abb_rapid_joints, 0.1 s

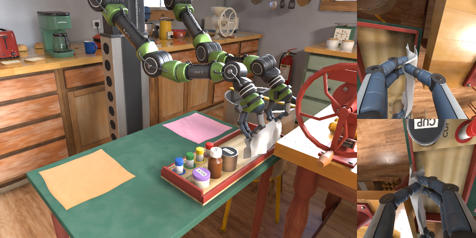R joints -13 42 57 -14 -52 -162, 798 -87 137, 16 -1 -99, -99 3 -16, 0, tips 0 0 140, 12 12 145, -12 11 145. L joints -11 45 53 -13 -49 -163, 812 99 137, 16 1 -99, 99 3 16, 0, tips 0 -15 135, 12 -25 145, -12 -24 146. Torso joints 601. Base. Camera 1218 -894 582, -64 65 -41, 70 71 2
T_ROB_R: MoveAbsJ [-12.7,42.1,57.3,-14.1,-51.8,-161.7], vmax, fine, tool0;
T_ROB_R: g_MoveTo 0.0;
T_ROB_R: Set_thumb [0.0,-0.2,140.3];
T_ROB_R: Set_index [11.5,11.8,144.6];
T_ROB_R: Set_middle [-11.5,11.3,144.9];
T_ROB_L: MoveAbsJ [-11.4,44.6,52.7,-13.2,-49.3,-162.9], vmax, fine, tool0;
T_ROB_L: g_MoveTo 0.0;
T_ROB_L: Set_thumb [0.0,-14.9,135.2];
T_ROB_L: Set_index [11.5,-25.0,145.2];
T_ROB_L: Set_middle [-11.5,-24.3,145.7];
Set_torso [601.0];
Set_base [0.0,0.0,0.0];

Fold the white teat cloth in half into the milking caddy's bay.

T_ROB_R: MoveAbsJ [-12.7,42.8,54.8,-14.5,-49.4,-161.1], vmax, fine, tool0;
T_ROB_R: Set_thumb [0.0,13.4,131.9];
T_ROB_R: Set_index [11.5,-2.3,138.2];
T_ROB_R: Set_middle [-11.5,-3.9,138.1];
T_ROB_L: MoveAbsJ [-11.2,45.4,50.0,-13.4,-46.7,-162.3], vmax, fine, tool0;
T_ROB_L: Set_thumb [0.0,-20.0,131.9];
T_ROB_L: Set_index [11.5,-12.1,141.1];
T_ROB_L: Set_middle [-11.5,-10.2,141.2];
Set_base [0.0,-0.1,0.0];
